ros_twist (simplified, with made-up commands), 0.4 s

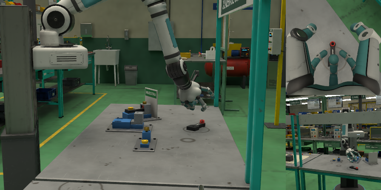R 665 24 99, 55 40 -73, -10 -84 -53, 67, tips 0 -78 147, 74 -24 147, 16 21 146, 13 -17 93, -25 -8 147. Base. Camera 56 -1554 432, 22 96 -16, 98 -22 0

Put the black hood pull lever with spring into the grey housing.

twist: {linear: {x: -0.003, y: 0.001, z: -0.113}, angular: {x: 0.03, y: 0.03, z: 0.01}}
gripper: {position: 0.068}
thumb: {thumb_x: 0.000, thumb_y: 0.000, thumb_z: 0.000}
index: {index_x: 0.000, index_y: 0.000, index_z: 0.000}
middle: {middle_x: 0.000, middle_y: 0.000, middle_z: 0.000}
ring: {ring_x: 0.000, ring_y: 0.000, ring_z: 0.000}
little: {little_x: 0.000, little_y: 0.000, little_z: 0.000}
cmd_vel: {linear: {x: 0.000, y: 0.000}, angular: {z: 0.000}}
